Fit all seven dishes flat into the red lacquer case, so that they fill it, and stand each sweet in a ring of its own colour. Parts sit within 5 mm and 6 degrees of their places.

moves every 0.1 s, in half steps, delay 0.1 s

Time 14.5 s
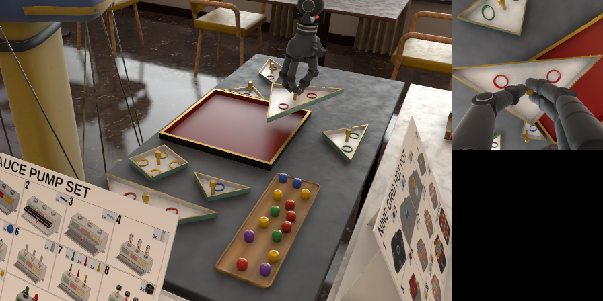C532 R558650587495600499415496448000t500486676i515505676m485513678e512502513

R432502422498450504500e457514421
R434510425499458502500e458524428
R450528447499474502500e468548447
R471540472
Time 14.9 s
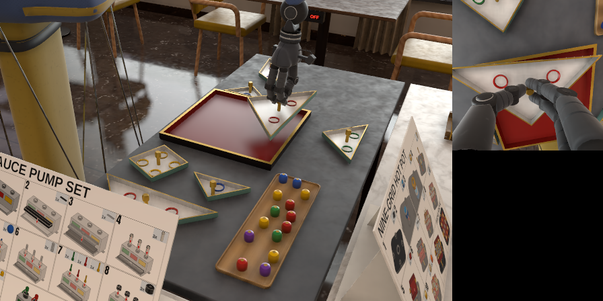C532 R544652570495600497440494421000t500486676i515505676m485513678e502505496

R489536490
R498518499
R498506504
hold
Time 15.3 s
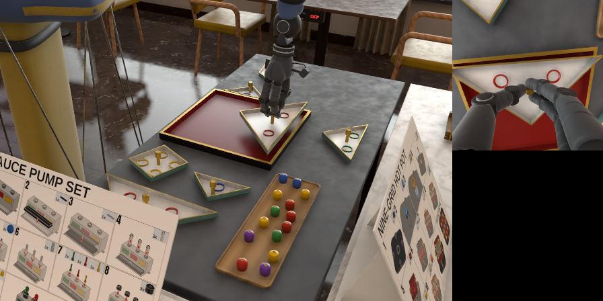C532 R540660565494600496443494418000t500486676i515505676m485513678e500512492

hold
R499494502
hold
hold
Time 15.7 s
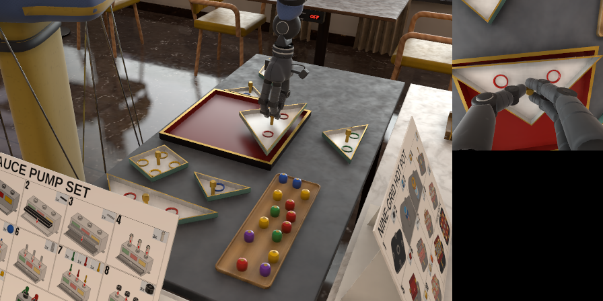C532 R540660565494600496443494418000t500486676i515505676m485513678e500513492

hold
hold
R499498502496498498500i500498499m500487494e503512504
R499502502494498499500e504522504
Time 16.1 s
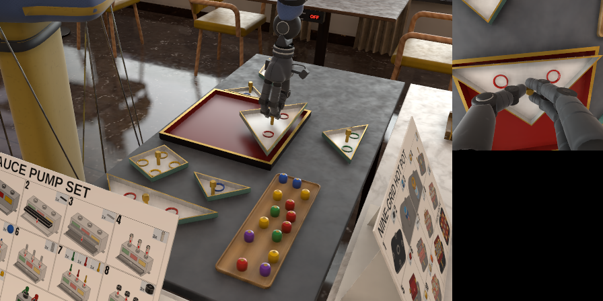C532 R540660566494600496443494418000t500486676i515505676m485513678e501513492

R500506504494498499500e504530504
R499508502
R499508502498498499500
R499508502
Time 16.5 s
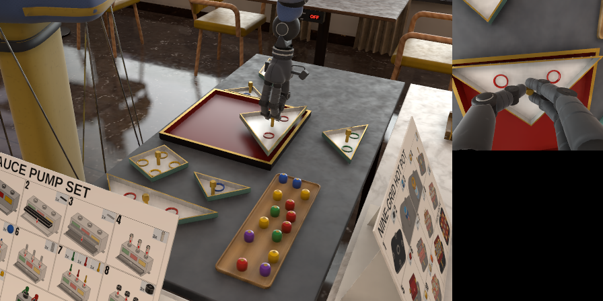C532 R541662566495600493444491418000t500486676i515505676m485513678e501517493

R496512503
R499512502
R499510502
R499508502
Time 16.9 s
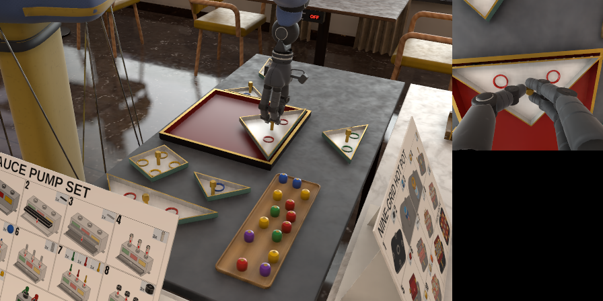C532 R541665566495600492445491417000t500486676i515505676m485513678e502519494

R499504502
R501502503
hold
R498498504
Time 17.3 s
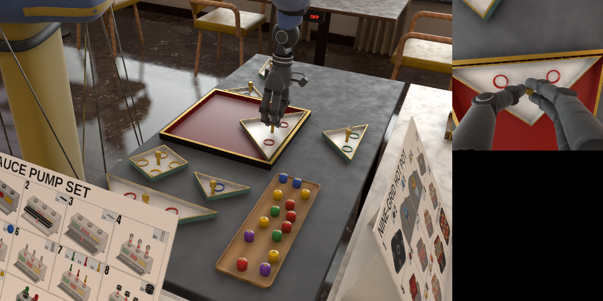C532 R541668565495600493445491417000t500486676i515505676m485513678e502521494

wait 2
R497500501t500507497i500499500m500490495
Rt500502499m500496499
Rt500499500i500501500m500501500
Rt500498500i500502500m500502500
Rt500497500i500504500m500503500
Rt500496500i500506500m500504500
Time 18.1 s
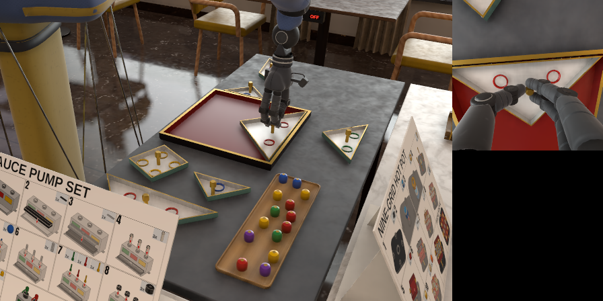C532 R541668566495600493445491417003t500484676i515505676m485515678e502521494

Rt500493500i500515502m500506500
Rt500496500i500517502
R498496504m500502500
Rt500500501i500503501
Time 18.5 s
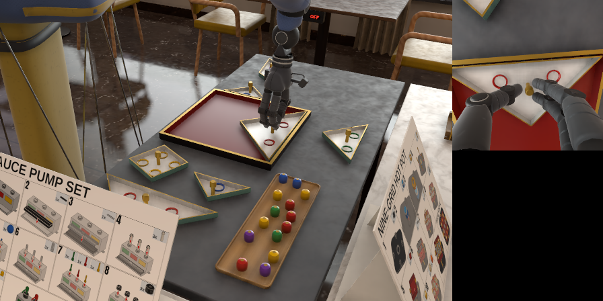C532 R541668565495600493445491417019t500479676i515520677m485521678e502521494

Rm500499500
hold
Ri500498500
Ri500499500
hold
R499494502t500498500i500502500m500502500
R499482502
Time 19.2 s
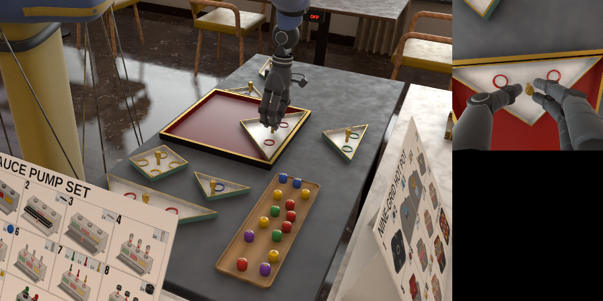C532 R541668566495600493445491417019t500479677i515520678m485520678e502521494

R495466497
R479448483500506500500
R461442461500516500500
R441458435501532498500
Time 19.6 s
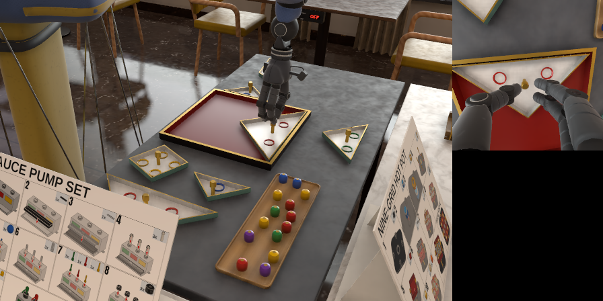C532 R539660563495600493442491419023t500477677i515522678m485522678e500518491

R425482416501548498500
R416496407502556501500
R416498407502558501500
R415498409501558498500
